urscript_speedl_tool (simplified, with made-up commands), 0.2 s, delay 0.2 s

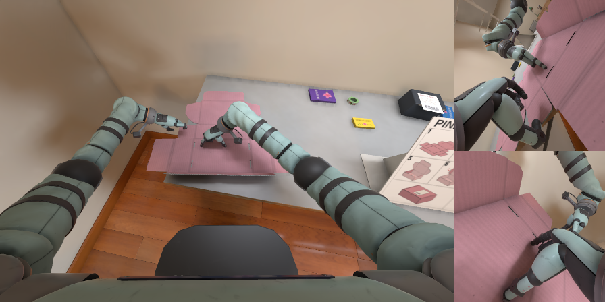R -58 571 380, -1 100 1, -100 -1 0, 61, tips 13 -11 103, 13 88 104, 5 37 63. L -206 557 450, 32 92 21, -95 31 8, 29, tips 13 -11 90, 13 -68 91, 5 -37 62. Base. Head 0 52. Camera 582, 0 85 52, 100 0 0

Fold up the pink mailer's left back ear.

right: speedl(in_tool([0.000, 0.000, 0.000, 0.00, 0.00, 0.00]), a=5)
right: rq_move(110)
right: set_thumb([0.000, -0.005, 0.000])
right: set_index([0.000, 0.000, 0.000])
right: set_middle([0.000, 0.000, 0.000])
left: speedl(in_tool([0.004, 0.022, 0.072, 0.12, 0.01, 0.04]), a=5)
left: rq_move(164)
left: set_thumb([0.000, 0.000, 0.000])
left: set_index([0.000, 0.000, 0.000])
left: set_middle([0.000, 0.000, 0.000])
set_base([0.000, 0.000, 0.00])
set_head([0.00, 0.00])
